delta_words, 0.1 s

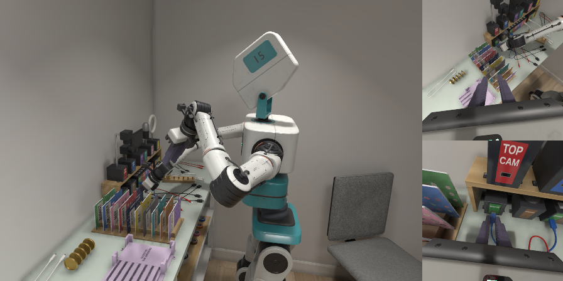R -368 739 1361, -68 73 11, 16 0 99, 15. L -134 398 1035, -42 82 39, 68 0 73, 30. Base. Camera 767, 2 29 96, 100 -5 0

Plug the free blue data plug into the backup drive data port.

R left 3 up 5 away 2 tipleft 1 close 15 L right 0 B500500500
